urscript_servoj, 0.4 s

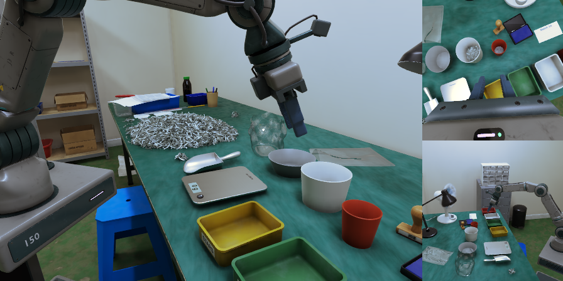R joints -1 32 10 73 5 54 -18, 711 120 253, 33 22 -92, 41 -91 -7, 34. Torso joints 416. Camera 736 -375 389, -35 88 -32, 93 35 -4
servoj([-0.0123, 0.5628, 0.1778, 1.2670, 0.0912, 0.9486, -0.3065])
rq_move(176)
set_torso([0.416])

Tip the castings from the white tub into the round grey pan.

servoj([-0.0296, 0.7657, 0.2718, 1.1164, 0.1286, 0.7867, -0.4478])
